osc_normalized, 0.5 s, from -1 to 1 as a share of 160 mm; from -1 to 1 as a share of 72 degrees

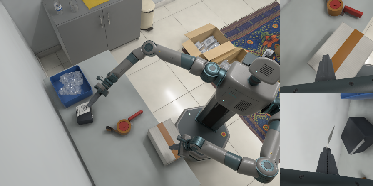R 635 -834 187, 97 -9 -24, -22 22 -95, 0. L 569 -203 185, 13 -40 -91, -95 -32 0, 0. Base. Camera 982 -238 1624, -39 -22 -89, -55 83 4

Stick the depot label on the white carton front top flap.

[-0.145, 0.528, 0.053, -0.002, 0.003, 0.329, 1.00, 0.000, 0.000, 0.000, 0.000, 0.000, 0.000, 1.00, 0.000, 0.000, 0.000]
